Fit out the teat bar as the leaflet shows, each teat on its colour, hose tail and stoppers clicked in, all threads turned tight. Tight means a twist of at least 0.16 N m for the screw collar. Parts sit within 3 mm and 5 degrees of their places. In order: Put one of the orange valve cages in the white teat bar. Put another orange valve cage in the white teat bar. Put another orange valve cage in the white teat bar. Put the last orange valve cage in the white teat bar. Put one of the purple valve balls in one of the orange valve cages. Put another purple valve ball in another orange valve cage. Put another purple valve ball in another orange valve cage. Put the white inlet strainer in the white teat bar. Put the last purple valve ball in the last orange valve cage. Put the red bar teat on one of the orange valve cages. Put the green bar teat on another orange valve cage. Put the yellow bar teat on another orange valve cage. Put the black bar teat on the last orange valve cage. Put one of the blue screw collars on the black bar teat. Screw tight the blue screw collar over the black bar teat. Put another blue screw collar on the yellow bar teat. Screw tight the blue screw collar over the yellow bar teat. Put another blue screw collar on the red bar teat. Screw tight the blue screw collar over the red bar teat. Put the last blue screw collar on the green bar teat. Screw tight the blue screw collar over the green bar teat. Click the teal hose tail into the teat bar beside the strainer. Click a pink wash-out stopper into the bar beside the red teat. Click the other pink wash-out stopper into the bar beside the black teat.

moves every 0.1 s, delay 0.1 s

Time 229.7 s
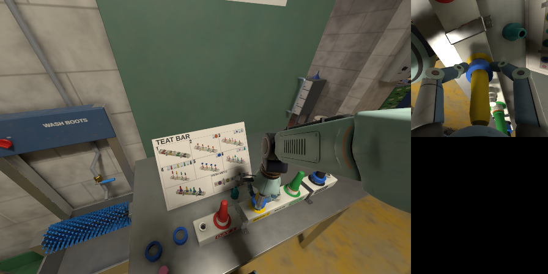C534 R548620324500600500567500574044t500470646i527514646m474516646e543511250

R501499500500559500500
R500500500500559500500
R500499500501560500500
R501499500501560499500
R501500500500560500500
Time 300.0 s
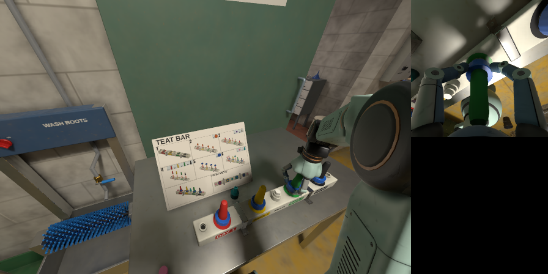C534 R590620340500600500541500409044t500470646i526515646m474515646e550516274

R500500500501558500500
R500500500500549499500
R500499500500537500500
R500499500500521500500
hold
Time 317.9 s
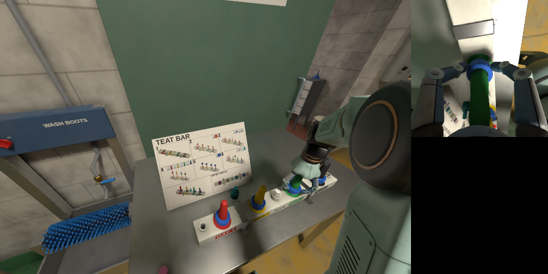C534 R590621340500600500475500403050t500467647i528517647m471517647e551517274

R500500500500457500500t500495500i505502500
R500500500500447500500t500497500i503502500m498501500
R500500500500443500500t500499500i501501500
R500500500499441500500
R500500500499440500500
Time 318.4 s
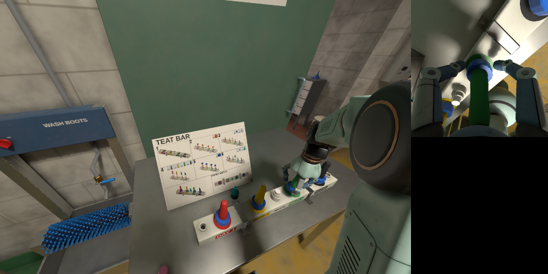C534 R590621340501600500574499432058t500463647i532519647m468519647e550517274

R500500500500440500500
R500500500500441501500
R500500500499440500500
R500500500499441500500
R500500500500441500500
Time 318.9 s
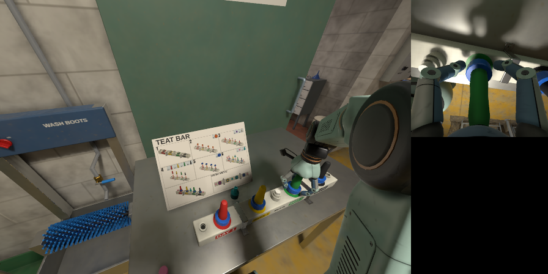C534 R590621340500600500597500525058t500463647i532519647m468519647e551517274

R500500500500440500500
R500500500499441500500
R500500500499445500500
R500500500500464500500
R500500500500486500500
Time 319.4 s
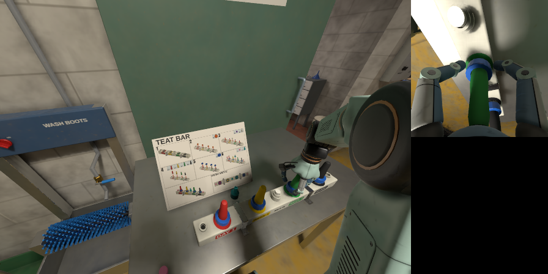C534 R590621340500600500533500595058t500463647i532519647m468519647e550516274

hold
R500500500
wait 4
R500501500
hold
hold
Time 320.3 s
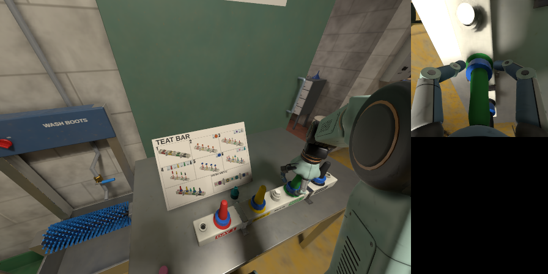C534 R590621340500600500532500595058t500463647i532519647m468519647e551517274

hold
R500500500500503500500t500505500i496497500m505497500
R500500500500508500500
R500500500500519500500t500505500i495497500m505497500
R500500500500531500500t500505500i495498500m505497500
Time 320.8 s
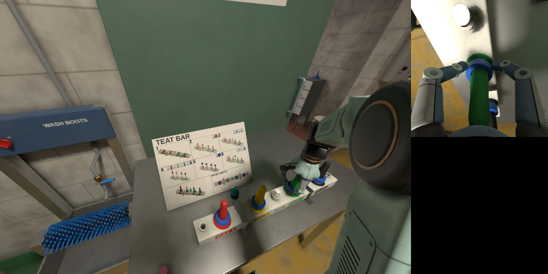C534 R590621340500600500545500589049t500467647i529516647m472517647e551517274

R500500500501544500500t500500499i495498500m501499500
R500500500501554500500t500505499i494497498m506496498
R500500500500558500500t500513495i484491493m517490492
R500501500500559500500t500521492i475486487m526484486
R500500500501560500500t500522491i473485486m527483485
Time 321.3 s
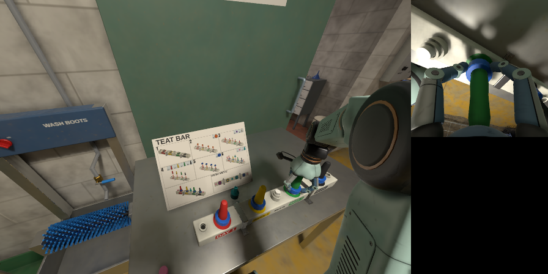C534 R590621340500600500599500513045t500469646i526515646m474516646e551517275

R500500500501559500500
R500500501500559500500
R500499501500558500500
R500499501501548500500
R500499501501538500500
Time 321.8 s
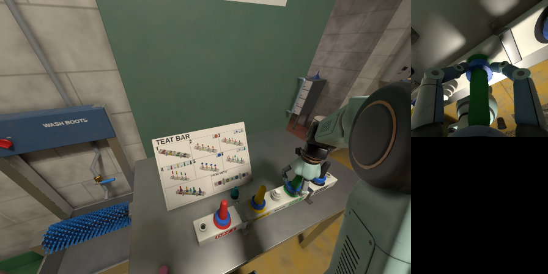C534 R590621340500600500561500421044t500470646i526515646m475516646e551517275

R500499501500534500500
R500499501500533500500
R500499501500532499500
R500499501500531499500m524481486
R501499501501524500500
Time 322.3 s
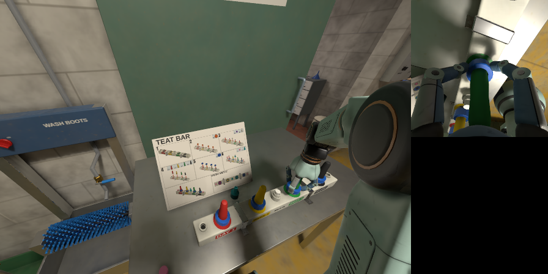C534 R590621340500600500506500400044t500470646i528512646m477519646e551517275

R501499501501517500500i470489486m521478487
R500500500500500500500i469492486m520475487
Ri468494486m519473486
hold
Ri469494486m520473486
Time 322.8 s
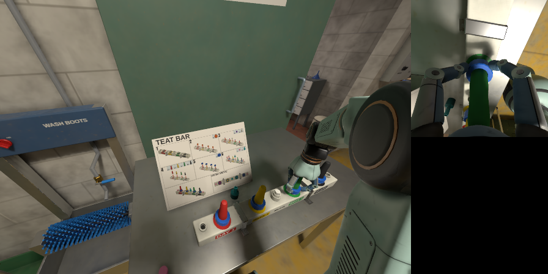C534 R590621340500600500499500400045t500470646i528511646m477520646e551517275

hold
Rt500520492i470493486m520474486
Rt500510497i486496495m511490495
Rt500499500i500500501m501500500
R499499500t500498500i502501500m498501500
Rt500496500i503502500m496501500
R500500500t500492500i506506499m491502500
Ri505508499m491500500
Rt500496500i503506500m493499500
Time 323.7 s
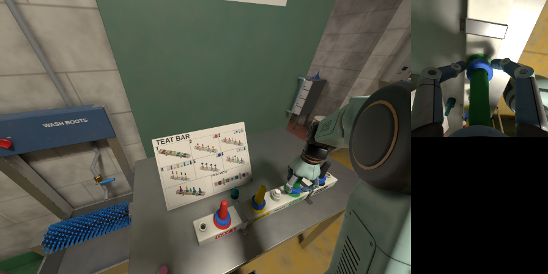C534 R590621340500600500498500400060t500461646i534516646m469522646e551517274

Ri500503500m497498500
hold
Rm499499500
R500496500
R500490500
R500479500
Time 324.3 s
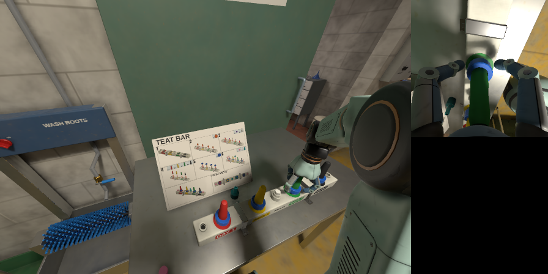C534 R590618340500600500498500400063t500461646i535519646m466520646e550516274

R500468500
R500458500
R499452500
R490456499500496500500
R476468498500489500500
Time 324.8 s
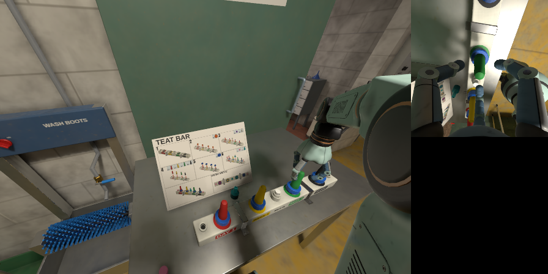C534 R588597340500600501500501400063t500461646i535519646m466520646e546514266

R465483500499485500500
R459498502499483500500
R456507504500482501500
R455510504500481501500
R455512505500481501500
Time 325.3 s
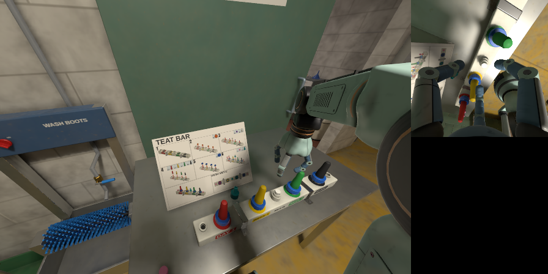C534 R564596341501600500535500406063t500461646i535519646m466520646e543513259

R455515505500482501500
R456517504500482501500
R457519503500482501500
R457524501500482501500
R460527500500482500500
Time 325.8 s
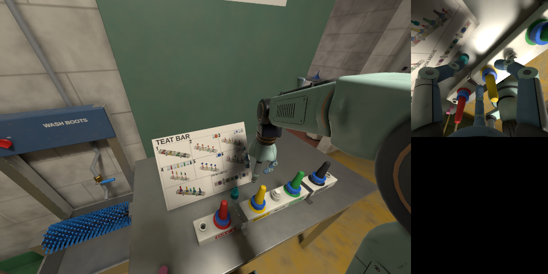C534 R540607342501600500565499424063t500461646i535519646m466520646e543513261

R466529499500485501500
R475531500500489501500
R486527500500493501500
R494519500
R498511499
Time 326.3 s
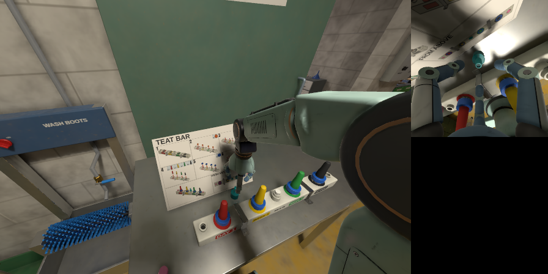C534 R531620342500600499575499434063t500461646i535519646m466520646e542515267

hold
hold
R500500501m501500500
R500502501501500500500t500504500i496498500m504498500
R500505501
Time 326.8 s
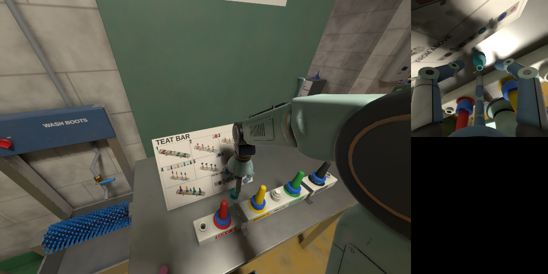C534 R530621342500600500575500434059t500463646i533518646m468519646e542515267

R500507501t500504500i496499500m504497500
R500507501t500504500i496499500m504497500
R500507500t500504500i496498500m504498500
R500507500t500504500m504498500
R500507500t500504500i497498500m504498500
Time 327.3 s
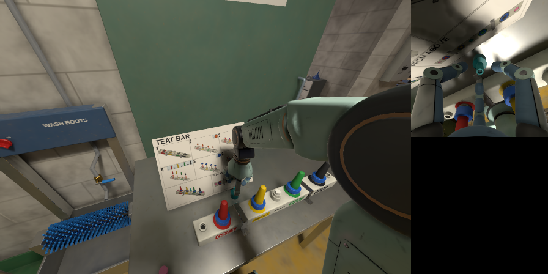C534 R530625342500600500575500434047t500468646i528516646m473516646e542515269

R500508500t500504500i497498500m504498500
R500507500t500504500i497498500m504498500
R500507500t500504500i497498500m504498500
R500507500t500504500i497498500m504498500
R500508500t500504500i497498500m504498500
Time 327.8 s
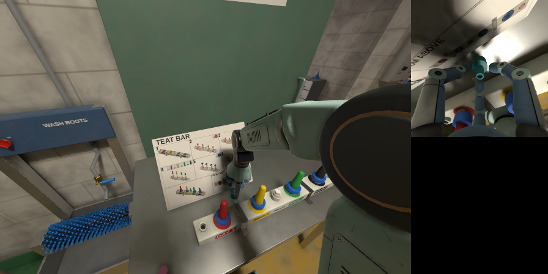C534 R530629342500600500575500434035t500475646i524514646m479513646e541516272

R500508500t500504500i497498500m504497500
R500507500t500504500i502501500m504497500
R500505500t500504500m504497500
R500504500t500504500m504498500
Rt500504501m504498500
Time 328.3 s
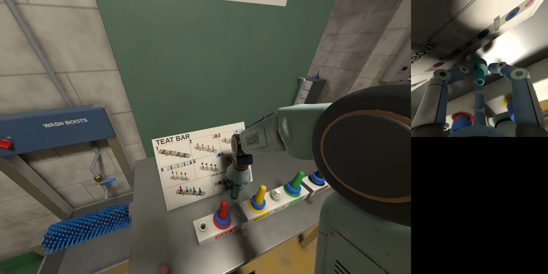C534 R530632342500600500575500434027t500481646i524514646m485509647e541517273

Rt500504501m504498500
Rt500504500m504497500
Rt500506500m505497500
Rt500506500m505497500
Rt500505500m505497500
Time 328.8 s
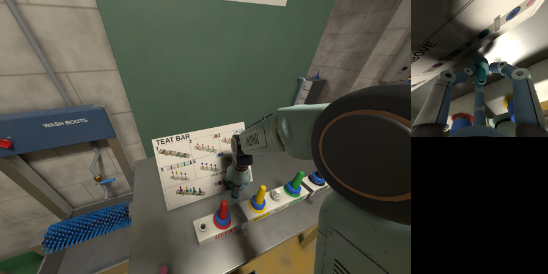C534 R530632342500600500575500434018t500489647i525514646m490505647e541517274

Rt500506500m505497500
Rt500506500m505498500
Rt500504498i496498499m505497497
Rt500503499i497498501m503498499
Ri497498501
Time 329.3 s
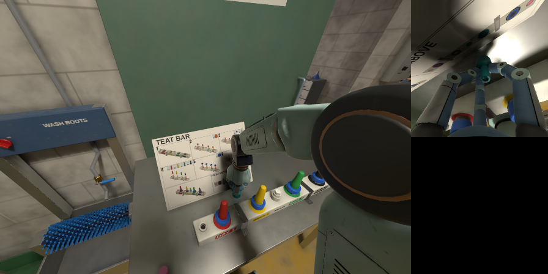C534 R530632342500600500575500434011t500493647i523513646m494504648e541517274

Rt500503499i499500500m504497498
Rt500507496i495497497m508494494
Rt500510494i491495495m512492491
Ri491495496m512491492
hold
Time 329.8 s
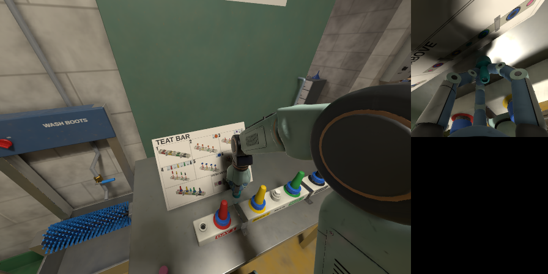C534 R530632342500600500575500434009t500494646i521512646m495505647e541517274

hold
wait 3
R500499500t500505498i496498499m506496497
R500497500t500501500i499500500m501500500
R500491500t500498500i502501500m498501500
R500486500t500496499i503502499m497502499
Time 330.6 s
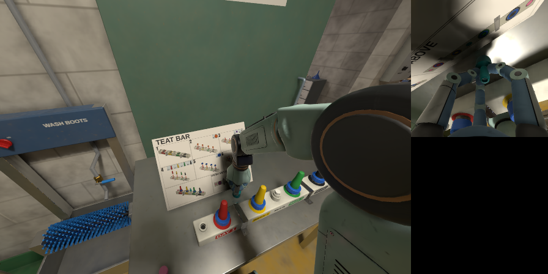C534 R530631342500600500575500434011t500493647i522513646m494505648e541516272

R500483500t500485499i509505500m487507499
R500483500t500481500i513508501m483509500
R500483500i509505501m485507500
R500484500i502501500
R500490500i496497500
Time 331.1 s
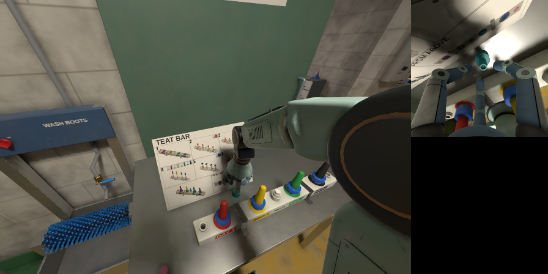C534 R530622342500600501575500434045t500474647i534520646m478514647e542515267

Rt500499500i493496500m499500500
Ri492495500
hold
R501501500t500505500i496498500m505497500
R504504503i496498500
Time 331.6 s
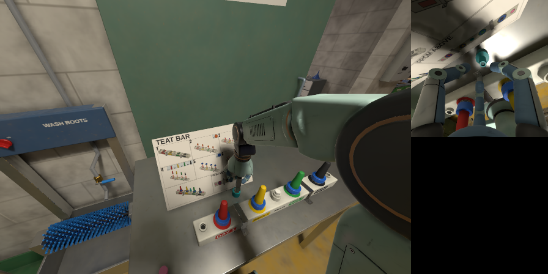C534 R530621342500600500575500434038t500474647i525514646m477514647e542515267

R507508507t500505500i496498500m505497500
R506511506t500505500i496498500m505497500
R503512503t500505500i496498500m505497500
R501513501t500505500i496498500m505497500
R500513500t500505500i496498500m505497500
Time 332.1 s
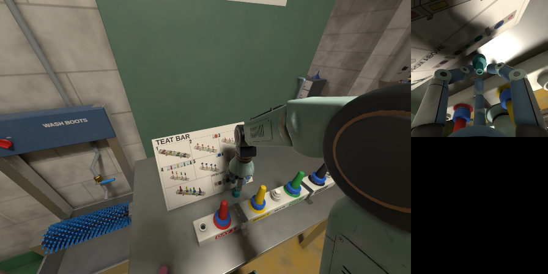C534 R533626345500600500575500434024t500482647i520511646m484509647e542516272

R499512500t500505500i496498500m505497500
R499512500t500505500i496498500m505497499
R500510500t500505500i496497500m505497499
R500507500t500501499i499499499m502499499
R500504500t500504498i495497497m505497497
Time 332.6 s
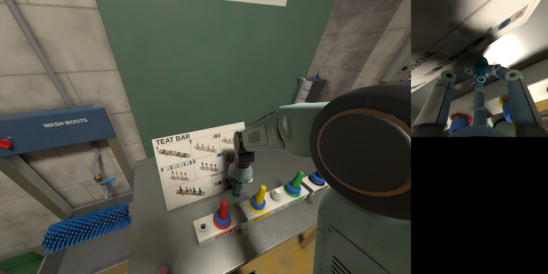C534 R533632345500600500575500434013t500488647i516509647m489506647e541517275

Rt500507496i490495495m509495495
Rt500508496i488494494m511494494
hold
R500499500
R500490500m511495494
R501479500m511496494
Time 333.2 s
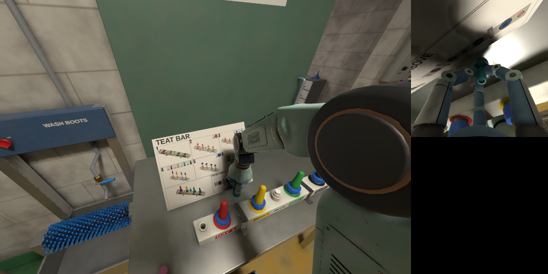C534 R533630345500600500575500434011t500489646i515509646m490505646e541517274

R504466499499503500500
R508456497499505500500
R517453494500507500500
R526455490500507500500
R535462487500507500500
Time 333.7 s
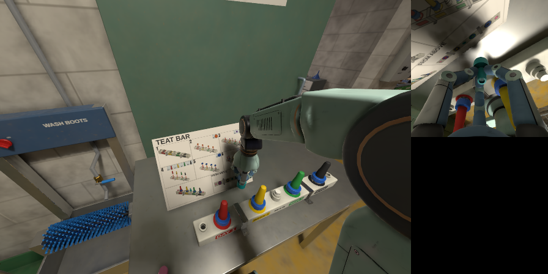C534 R538611343500600500570501428011t500489646i515509646m490505646e543513261

R542470485499507499500
R546481484499507499500
R549490483499507500500
R543502485500506500500
R534512488500505499500
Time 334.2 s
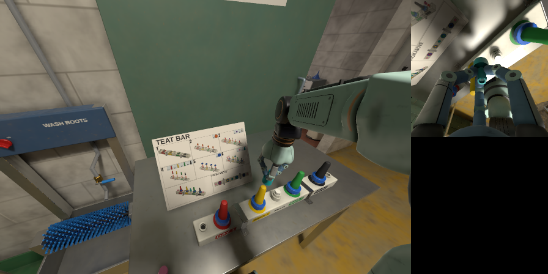C534 R561599335499600500560501420011t500489646i515509646m491505646e541512253

R520516493499504498500
R509514497
R503508499500501499500m511497495
hold
R500500500
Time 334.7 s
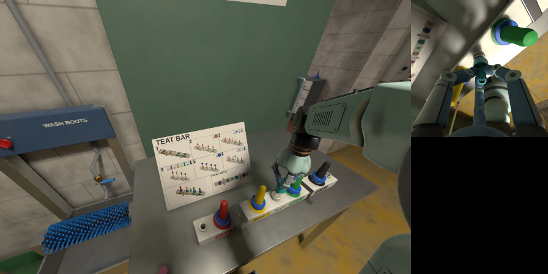C534 R569605332500600500556500417011t500489646i515509646m491506646e541512255

hold
R499501501
R498505500
R496509499
R497512499
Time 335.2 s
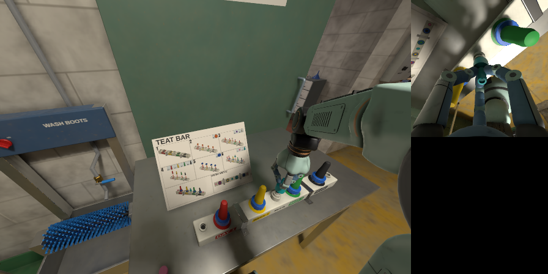C534 R568606332500600500556500417011t500489646i515509646m491506646e541512255

R498514500
R499513500
R500510500
R500506499
R500502500
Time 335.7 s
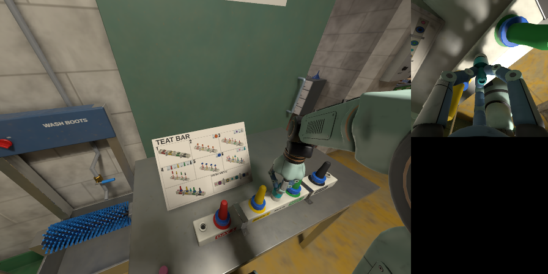C534 R568613332500600500556500417011t500489646i515509646m491506646e542512257

hold
hold
R500502500t501513493i479490488m519493488
R500503500t501521487i470484479m528487479
R500504500t501523485i468483475m530485475
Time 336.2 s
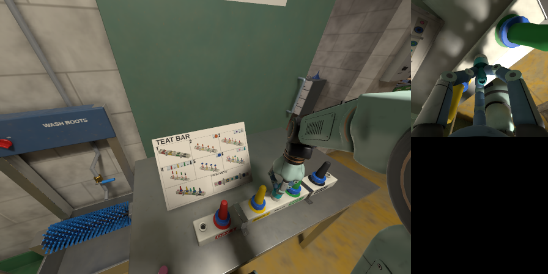C534 R568613332500600500556500417009t500490645i515509646m492505645e542512257

R500506500t501522486m530486476
R500508500t501521486i468483476
R500510499t501521486m529486477
R501512499499500501500t500522486i470482478m529483476
R501513499
